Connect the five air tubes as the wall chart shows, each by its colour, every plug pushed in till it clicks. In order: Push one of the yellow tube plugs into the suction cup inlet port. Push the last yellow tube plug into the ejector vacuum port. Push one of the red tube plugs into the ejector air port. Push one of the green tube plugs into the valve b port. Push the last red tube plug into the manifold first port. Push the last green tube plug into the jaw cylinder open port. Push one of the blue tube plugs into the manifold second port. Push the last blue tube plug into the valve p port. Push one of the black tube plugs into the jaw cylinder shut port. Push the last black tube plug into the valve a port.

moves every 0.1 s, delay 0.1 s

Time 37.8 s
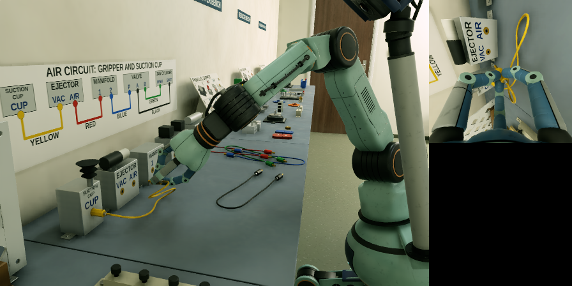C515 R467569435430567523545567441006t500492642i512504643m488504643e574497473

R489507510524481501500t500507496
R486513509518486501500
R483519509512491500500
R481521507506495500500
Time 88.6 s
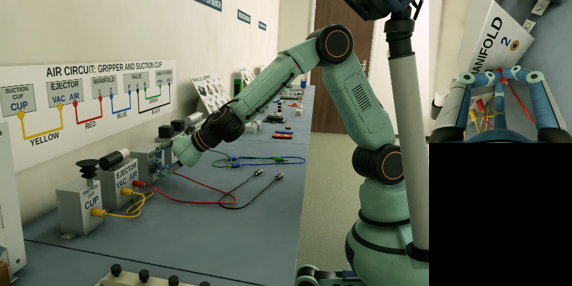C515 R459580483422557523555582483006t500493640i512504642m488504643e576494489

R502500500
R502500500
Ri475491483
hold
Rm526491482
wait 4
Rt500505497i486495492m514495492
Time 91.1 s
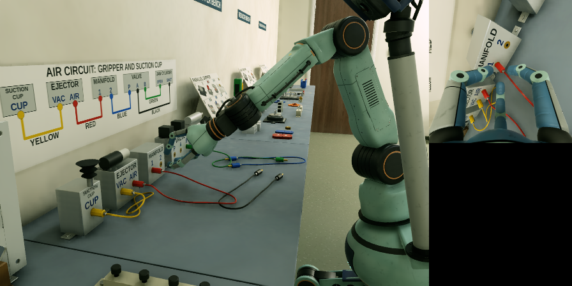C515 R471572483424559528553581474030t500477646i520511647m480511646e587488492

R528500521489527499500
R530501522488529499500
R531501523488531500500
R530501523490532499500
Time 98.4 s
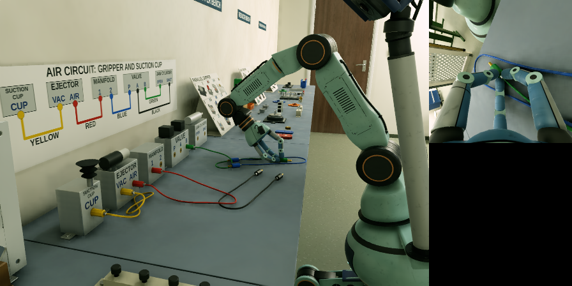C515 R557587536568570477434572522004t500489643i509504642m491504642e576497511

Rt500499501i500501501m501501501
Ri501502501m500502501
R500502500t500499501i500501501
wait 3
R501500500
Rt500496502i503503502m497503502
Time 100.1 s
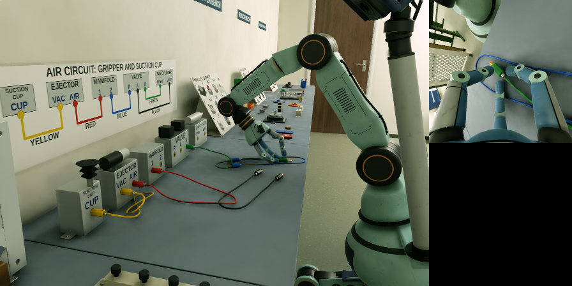C515 R556587536568569477434572522026t500478647i518509645m482509645e576497511

R504502498500500499500m494507503
R506502497499500498500i505507503m494507503
R508503497499499498500m495507503
R507504497499499498500
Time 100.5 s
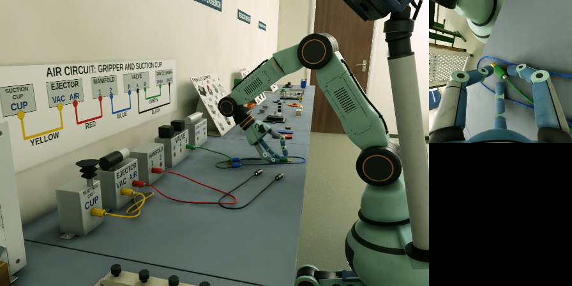C515 R558586536569569477435573522030t500477647i520511646m479510646e576496511

R506506498m496508503
R504507499
R503507499i504507503
Ri504508504m496510504
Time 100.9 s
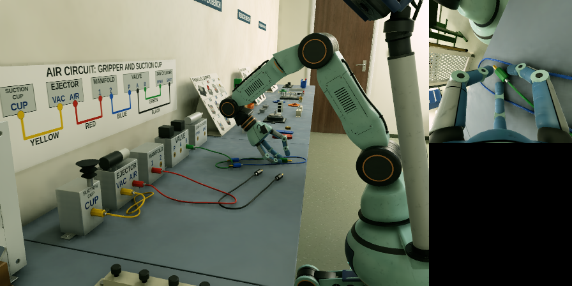C515 R559587535570568477436574521029t500477647i521509646m479508646e576496510

Ri503509504m497511504
Ri504510504m497512504
Ri504511503m497513503
Ri504512503m497514503
Ri503513503
Rm497515503
Ri503514503
Rm498516503
Ri503515503
Rm498517503
Rt500505500i496506502m504507502
Ri495501501m505502501
Rt500502499i495501499m504501499
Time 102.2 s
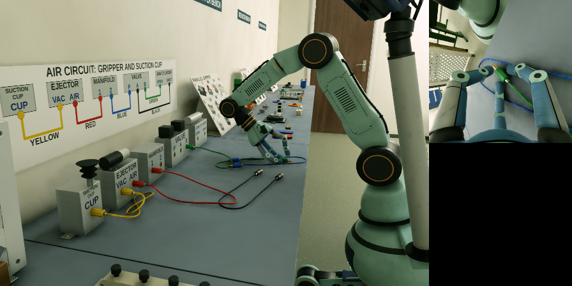C515 R559586535570567477436574521028t500478647i520509647m480509647e576496510

R502506499t500508496i488496495m512497495
Rt500514494i483494491m517494492
Rt500519491i477490486m523491487
R500502500t500519489i473489481m527489481
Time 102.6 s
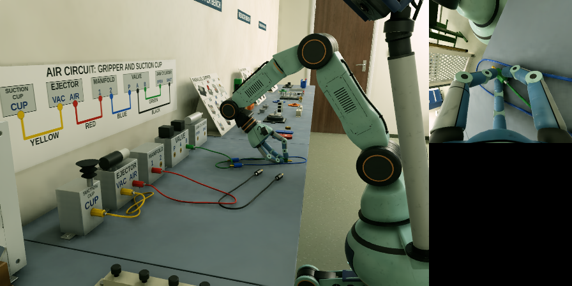C515 R560588535570567477436574521011t500487644i513503644m487503644e576496511

Ri473489481
Ri473489481
Rt500518489
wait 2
R500499501t500519489m528489481
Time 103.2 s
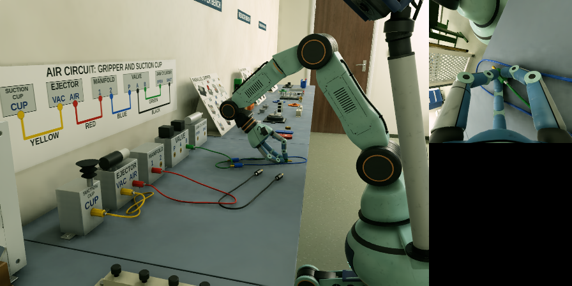C515 R560588535571567477436574520008t500489643i512502644m487502643e576497511

R499493501
R499481503i472489480m528489480
R499468506501501500500t500515490
R499463512502504503500
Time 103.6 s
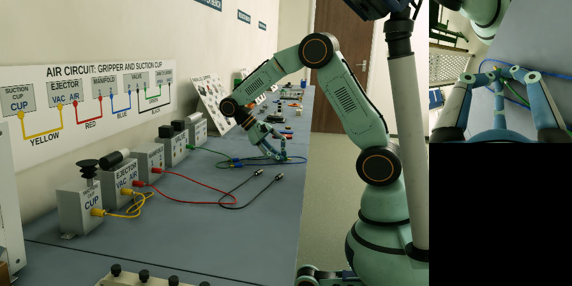C515 R559582536570567477436574521006t500492642i512503644m488503644e579495509

R498465519503508507500
R497474527506516512500
R496486532508524516500
R495494537509530518500
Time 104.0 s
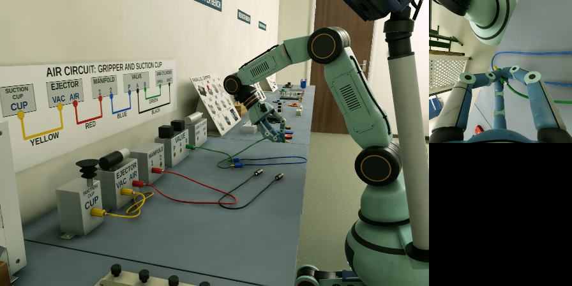C515 R558570543559576472432565534006t500493642i512503644m488503644e584492509

R494497539509534519500
R493499540508536518500
R492499540506538517500
R491500538504538515500
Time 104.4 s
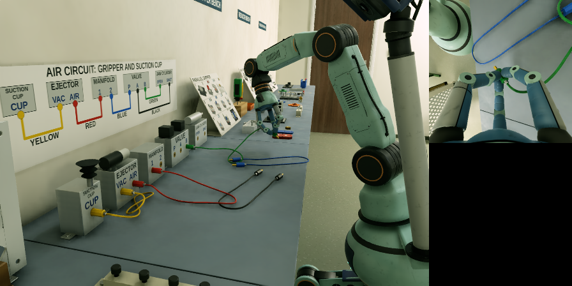C515 R554569559519591463445541572006t500493641i512503644m488504644e589491512

R490500534502538514500
R488501530500538513500
R486501525498538513500
R484501520495537512500
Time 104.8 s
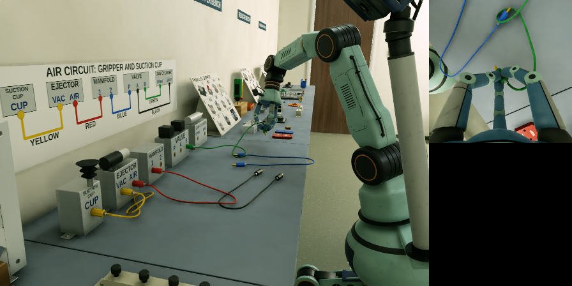C515 R549568575478592467487531594006t500493641i512503644m488503644e592491517

R481501515493537512500
R478502510492537512500
R476501504491535511500
R474501500489534511500
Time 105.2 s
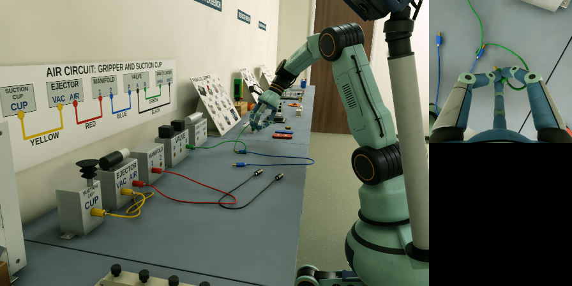C515 R540569582447583480532542585006t500493641i512503644m488503644e594490515

R471502496487534511500
R470501492486533510500
R469501489485532510500t500513492i472488479
R468502488484531511500
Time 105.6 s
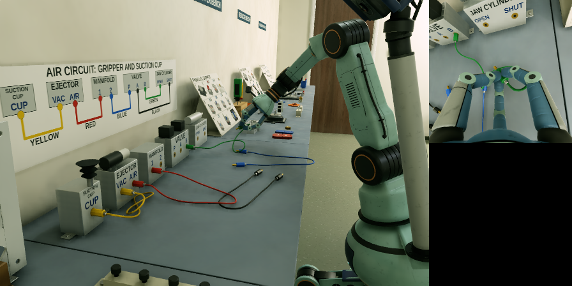C515 R525568582428570500562564545006t500493641i512503644m488503644e596487506

R468502487484529510500
R468504488484527509500
R468507489485524509500
R467514491488518507500
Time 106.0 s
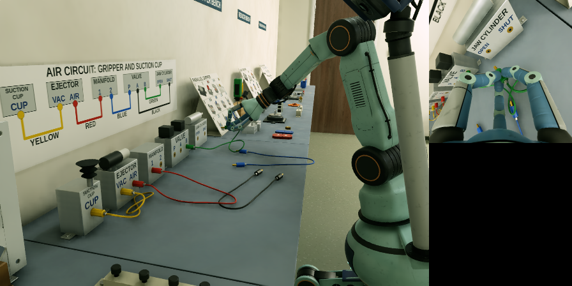C515 R513569578423561515563578506006t500493641i512503644m488503644e596486502

R468521492492512505500
R472523495496506503500
R478522497498502501500
R486516499
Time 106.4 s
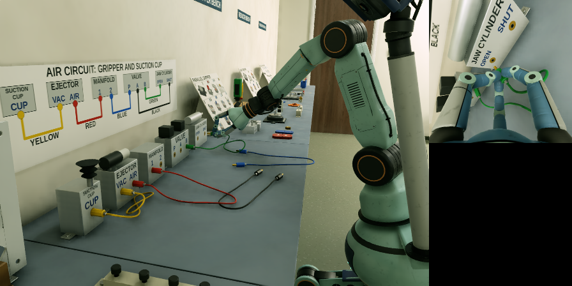C515 R498577576422558524555582483006t500493641i512503644m488503644e590489507

R493509500500500500500
hold
R499500499
hold
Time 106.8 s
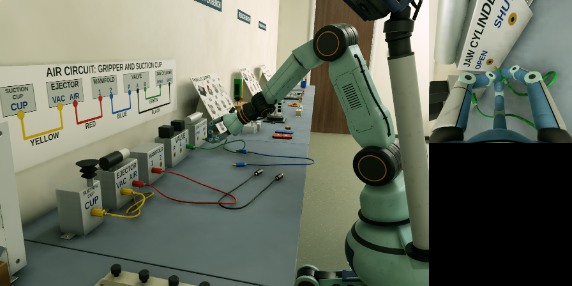C515 R496580576422558524555582483006t500493642i512503644m488503644e588490509

hold
hold
hold
hold
hold
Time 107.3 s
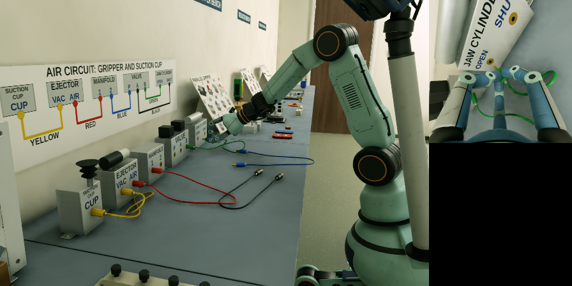C515 R496580576422558523555582483006t500493642i512503644m488503644e588490509

hold
hold
hold
hold
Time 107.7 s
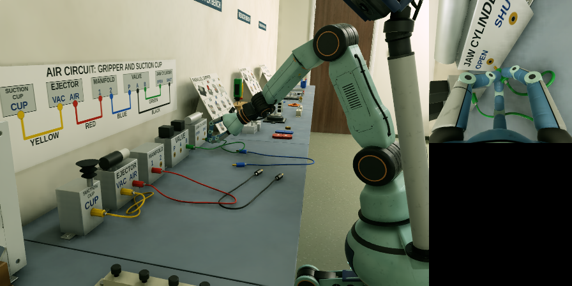C515 R496580576422558523555582483006t500493642i512503644m488503644e588490509

hold
R497500500500501500500i471488478m529488478
R494500500501503500500
R493500500501503501500
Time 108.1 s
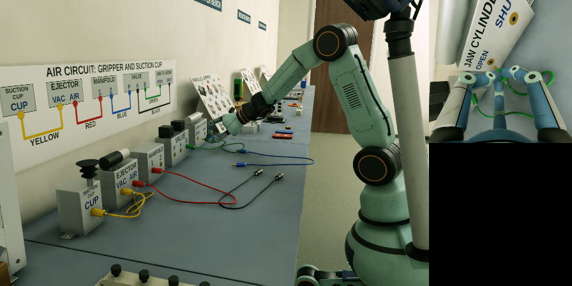C515 R495580576422558525555582482006t500493641i512503644m488503644e588490509

R493500501500503501500
R494500501
R495500501
R496500502
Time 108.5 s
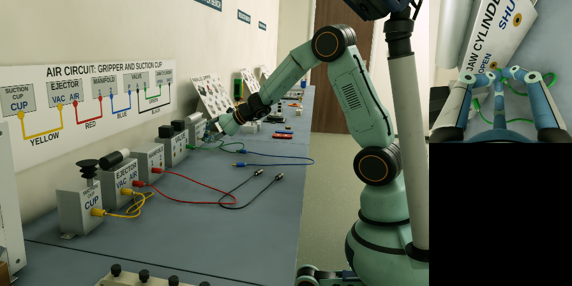C515 R492580577423557527554582481006t500493641i512503644m488503644e587491509

R495500502
R495499501
R495500501
R493501502
